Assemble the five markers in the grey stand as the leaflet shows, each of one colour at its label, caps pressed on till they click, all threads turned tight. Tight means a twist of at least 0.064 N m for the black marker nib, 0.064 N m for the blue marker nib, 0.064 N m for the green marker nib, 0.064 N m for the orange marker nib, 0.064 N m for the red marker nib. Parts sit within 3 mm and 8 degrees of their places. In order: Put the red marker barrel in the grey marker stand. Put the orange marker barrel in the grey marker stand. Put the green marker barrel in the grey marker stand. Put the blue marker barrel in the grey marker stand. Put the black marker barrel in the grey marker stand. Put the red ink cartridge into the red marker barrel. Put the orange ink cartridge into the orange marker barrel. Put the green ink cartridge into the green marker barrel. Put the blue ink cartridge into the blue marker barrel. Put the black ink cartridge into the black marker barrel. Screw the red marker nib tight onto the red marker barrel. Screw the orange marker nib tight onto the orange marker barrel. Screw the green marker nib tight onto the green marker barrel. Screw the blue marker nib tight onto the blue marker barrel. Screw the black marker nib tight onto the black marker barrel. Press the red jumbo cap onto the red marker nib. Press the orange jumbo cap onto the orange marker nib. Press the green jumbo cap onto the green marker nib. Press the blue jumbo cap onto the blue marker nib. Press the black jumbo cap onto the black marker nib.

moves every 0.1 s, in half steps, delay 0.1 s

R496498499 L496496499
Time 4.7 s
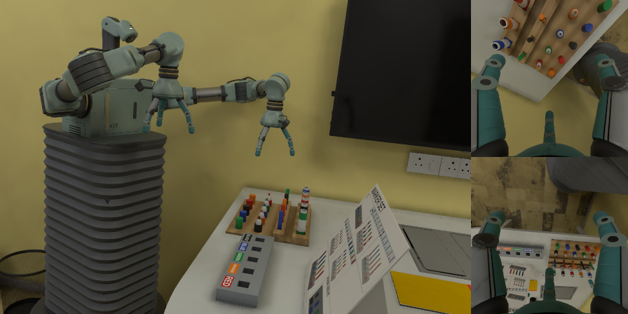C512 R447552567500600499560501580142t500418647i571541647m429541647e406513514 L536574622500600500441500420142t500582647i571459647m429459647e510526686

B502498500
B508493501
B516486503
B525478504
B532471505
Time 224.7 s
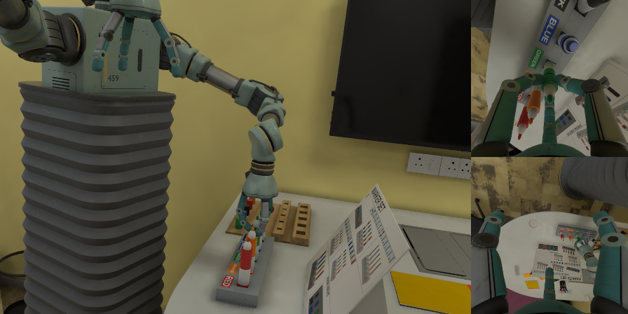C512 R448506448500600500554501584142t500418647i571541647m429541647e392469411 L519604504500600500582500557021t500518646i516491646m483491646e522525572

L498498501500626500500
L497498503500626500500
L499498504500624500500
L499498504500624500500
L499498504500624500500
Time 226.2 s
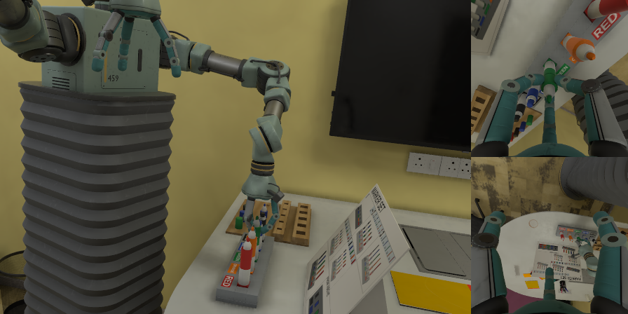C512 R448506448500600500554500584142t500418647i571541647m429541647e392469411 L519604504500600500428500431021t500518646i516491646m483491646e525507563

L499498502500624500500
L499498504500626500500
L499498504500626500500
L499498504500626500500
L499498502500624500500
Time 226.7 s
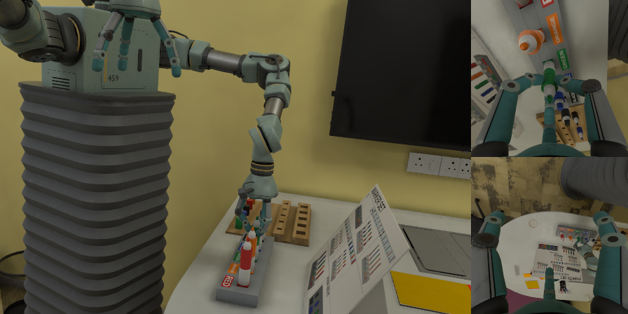C512 R448506448500600500554500584142t500418647i571541647m429541647e392469411 L519604504500600500403500523021t500518646i516491646m483491646e524502560

L499498502500624500500
L499498502500624500500
L499498504500626500500
L499496504500618500500
L499496504500582500500
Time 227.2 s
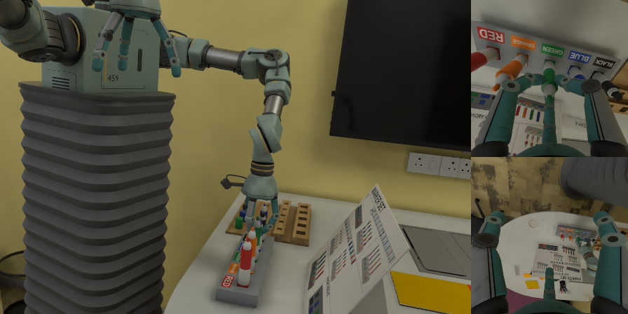C512 R448506448500600500554500584142t500418647i571541647m429541647e392469411 L519604504500600500465500594021t500518646i516491646m483491646e524499558

hold
L499498502500510500500
hold
hold
L497498503500496500500t500493497i490505495m511505494
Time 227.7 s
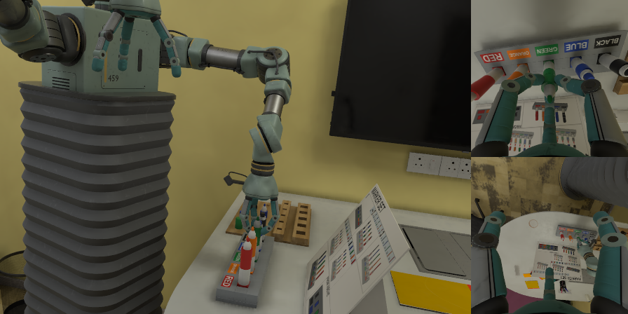C512 R448506448500600500554500584142t500418647i571541647m429541647e392469411 L519604504500600500482500598021t500518646i516491646m483491646e523499558

L497498503500494500500t500498499i497502498m504502498
L497498503500492500500t500501500i501500500m499500500
L499496504500486500500t500502500i502499500m498499500
L499496504500456500500t500503500i502498500m497499500
L499496504500422500500t500503500i502498500m497499500
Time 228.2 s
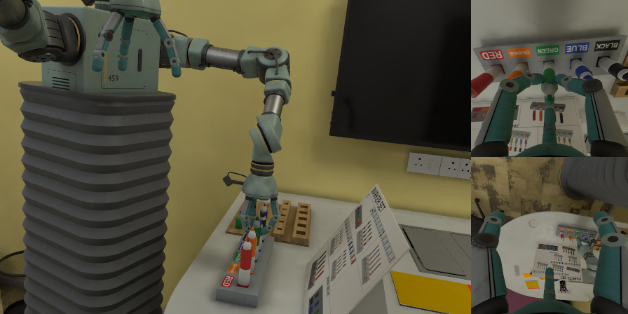C512 R448506448500600500554500584142t500418647i571541647m429541647e392469411 L519604504500600500470500595026t500520646i518490646m481489646e523499558

L499498504500392500500m498499500
L499498502498380499500
L499498502498376499500
L499496502500374500500i501500500
L497496503500374500500t500501500
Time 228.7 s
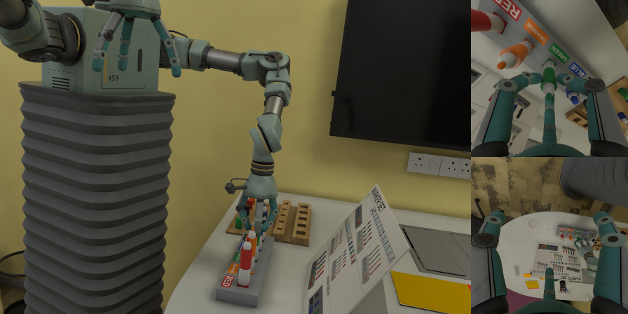C512 R448506448500600500554500584142t500418647i571541647m429541647e392469411 L519604504500600500406500534030t500523646i520489647m479489646e524502560

L499496504500374500500i501499500
L499496504500374500500i501499500
L499498504500374500500t500501500e500516508
L498498501500374500500
L499496502498374499500
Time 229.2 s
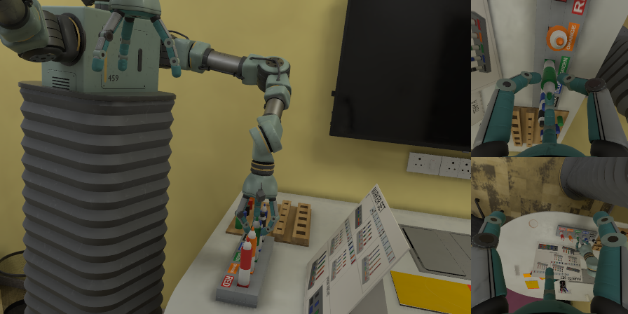C512 R448506448500600500554500584142t500418647i571541647m429541647e392469411 L519603504500600500421500439032t500524646i521488647m479489646e525505563

L499498502498374499500
L499498504500374500500
L497498503500374500500
L497498503500372500500
L499498502500372500500
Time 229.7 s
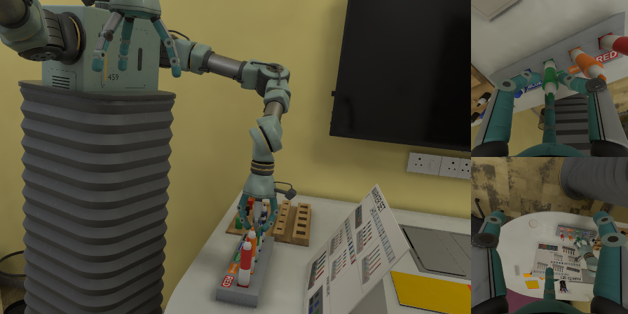C512 R448506448500600500554500584142t500418647i571541647m429541647e392469411 L519604504500600500509500400032t500524646i521488647m479488646e525511566

L499498502500374500500
L499498502500374500500
L497498503500374500500
L499496504500374500500
L499498504500374500500
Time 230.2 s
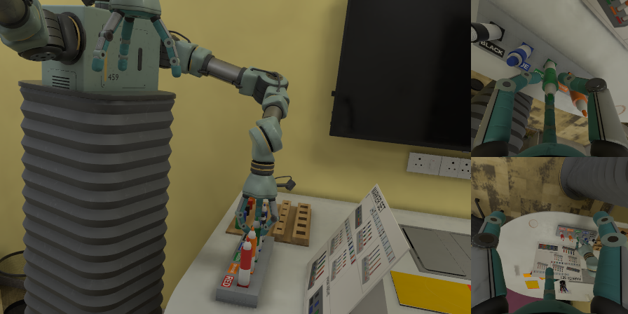C512 R448506448500600500554500584142t500418647i571541647m429541647e392469411 L519604504500600500589500455032t500524646i521488647m479488646e524517569

L499498502500374500500
L498498501500374500500
L498498501500374500500
L499498504500374500500
L499498504500374500500
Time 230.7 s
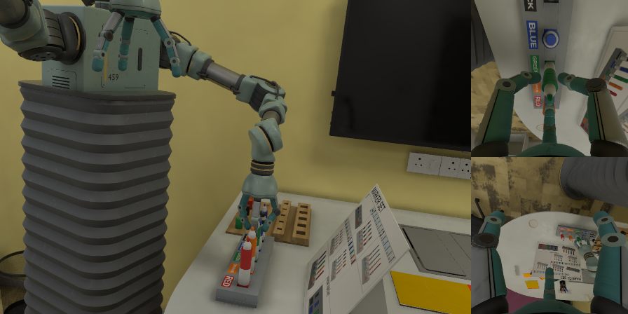C512 R448506448500600500554500584142t500418647i571541647m429541647e392469411 L519604504500600500586500551032t500524646i521488647m479488646e522524572

L499498504500374500500
L498496501500374500500
L499496502500374500500
L498498501500374500500
L498498501500382500500
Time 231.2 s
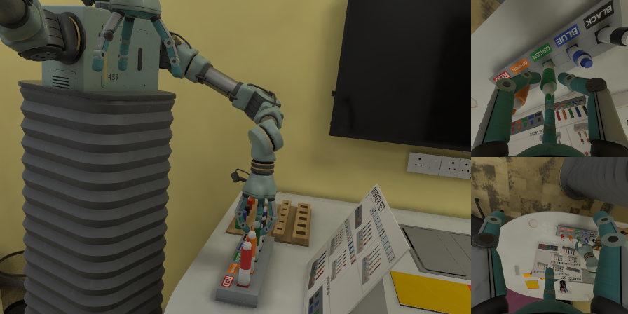C512 R448506448500600500554500584142t500418647i571541647m429541647e392469411 L519603504500600500503500600032t500524646i521488647m479488646e519532574

L499498502500418500500
hold
hold
hold
L498498501498504499500t500497500i496502500m503502500
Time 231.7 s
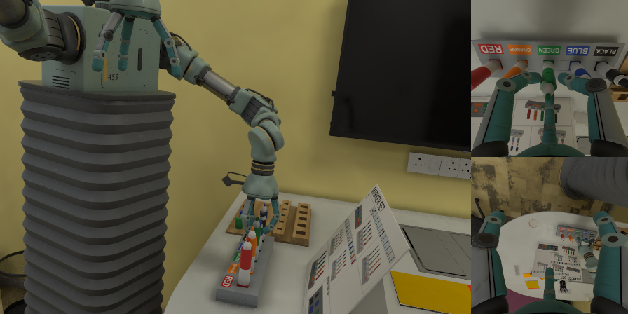C512 R448506448500600500554500584142t500418647i571541647m429541647e392469411 L519604504500600500468500595032t500524646i521488647m479488646e518535574

L498496501498506499500t500496500m504502500
L497498503500508500500i496503500
L499498504500514500500t500496500i496503500m504502500
L499498502501544498500t500496501i499500500m504502500
L499498502501580498500t500501501i499500500m501500500e513472491
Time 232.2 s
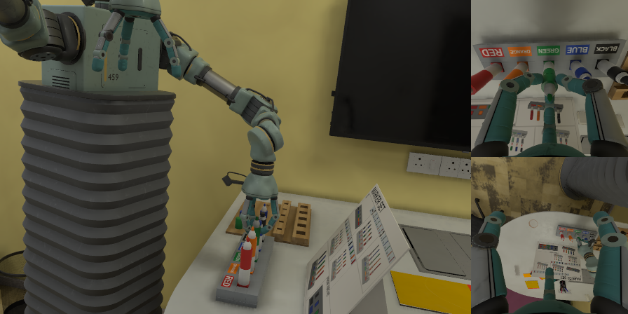C512 R448506448500600500554500584142t500418647i571541647m429541647e392469411 L519604504500600500479500598024t500519647i517490647m483490647e518534574

L499498502500608500500t500497498i494504497m506503497
L499498504500620500500t500494496i488508494m511506494
L499498504500624500500t500492496
L499498502500626500500t500492496i488507494m512505494
L499498502500626500500t500491496i488507494m513506494
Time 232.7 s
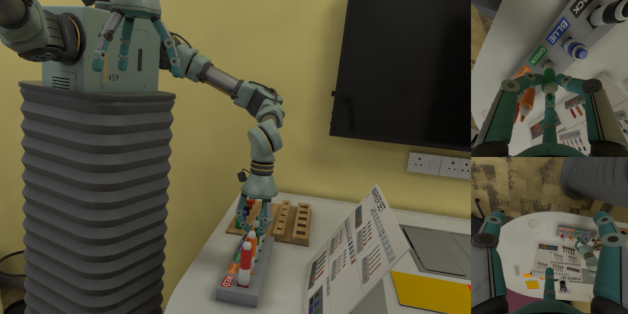C512 R448506448500600500554501584142t500418647i571541647m429541647e392469411 L519604504500600500566500575021t500519646i516491646m483492646e522527573

L499498502500626500500i487507493
L497498503500626500500t500491496m513506493
L498498501500626500500
L499498502500626500500
L499498502500626500500
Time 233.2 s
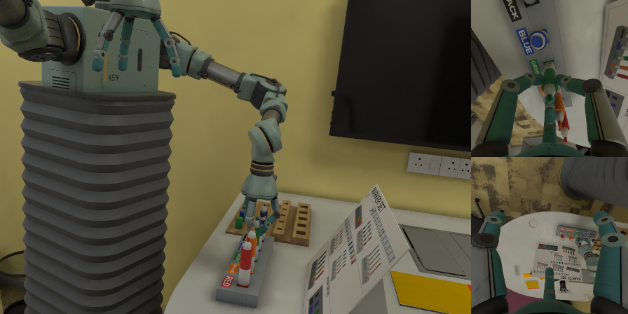C512 R448506448500600500554501584142t500418647i571541647m429541647e392469411 L519604504500600500599500485021t500519646i516491646m484492646e524519570

L499498504500626500500
L499496504500626500500
L499496504500626500500
L499498502500626500500
L498498501500626500500
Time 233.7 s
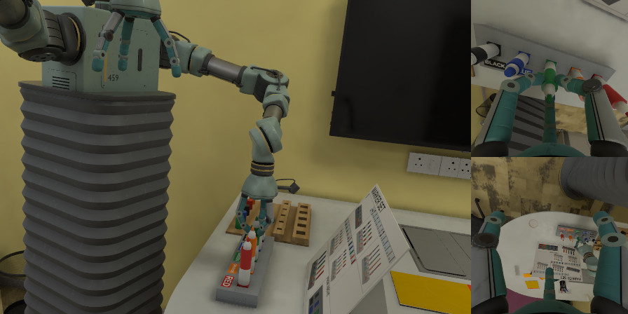C512 R448506448500600500554500584142t500418647i571541647m429541647e392469411 L519604504500600500540500409021t500519646i516491646m484492646e525513567

L498498501500626500500
L499496504500626500500
L499498504500626500500
L499496504498626499500
L499498504500626500500
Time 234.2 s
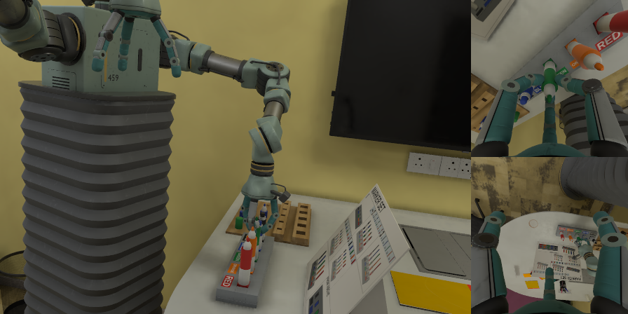C512 R448506448500600500554500584142t500418647i571541647m429541647e392469411 L519604504500600500445500417021t500519646i516491646m483492646e525507564

L499498504500626500500
L499498502500626500500
L499498502500626500500
L499496502500626500500
L499496504500626500500
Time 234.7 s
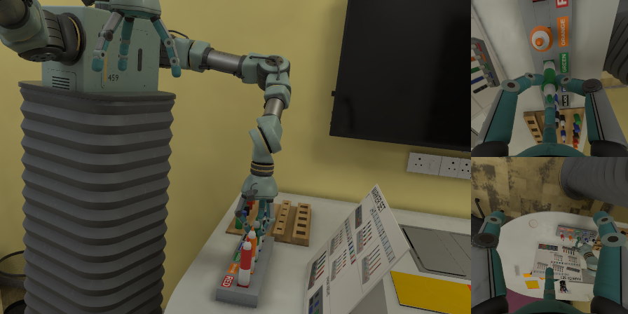C512 R448506448500600500554500584142t500418647i571541647m429541647e392469411 L519604504500600500400500502021t500519646i516491646m483492646e524503561

L499496504500626500500
L499498504500626500500
L498498501500628500500
L497498503500628500500
L499498502501620498500
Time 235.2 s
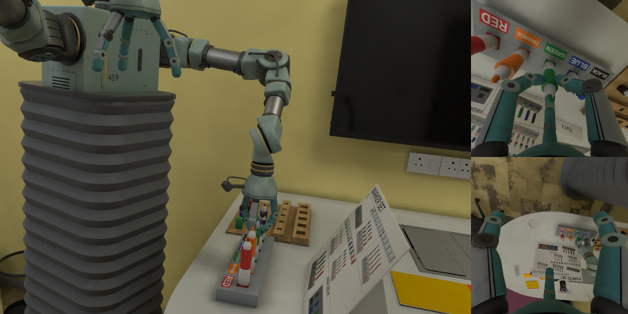C512 R448506448500600500554500584142t500418647i571541647m429541647e392469411 L519604504500600500448500586021t500519646i516491646m483492646e524500558

L499496504500582500500
Li489509494m514505494
L499496504500510500500
Li490511494m516503494
hold
